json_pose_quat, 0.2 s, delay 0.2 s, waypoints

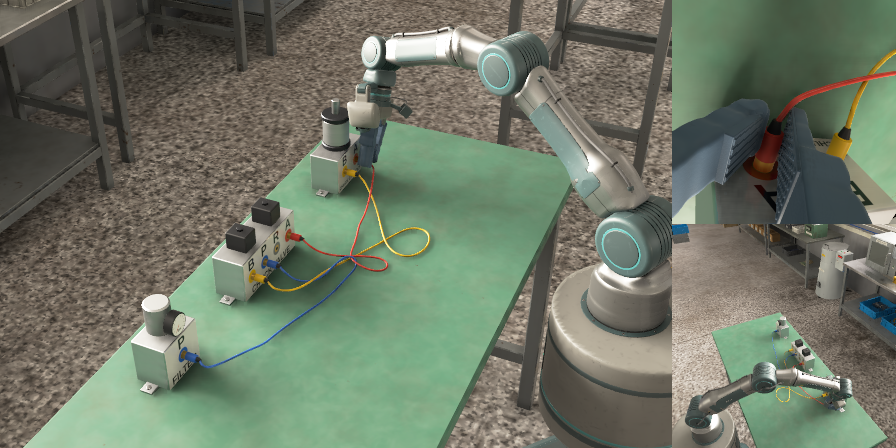R 696 -82 49, -5 37 -93, -15 92 37, 12. Base. Camera -327 1493 1180, 47 -67 -57, -82 -57 -1
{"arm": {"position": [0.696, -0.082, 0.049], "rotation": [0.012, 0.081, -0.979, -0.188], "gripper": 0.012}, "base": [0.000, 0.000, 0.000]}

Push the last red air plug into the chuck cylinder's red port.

{"arm": {"position": [0.696, -0.081, 0.049], "rotation": [0.012, 0.082, -0.979, -0.189], "gripper": 0.020}, "base": [0.000, -0.001, 0.000]}
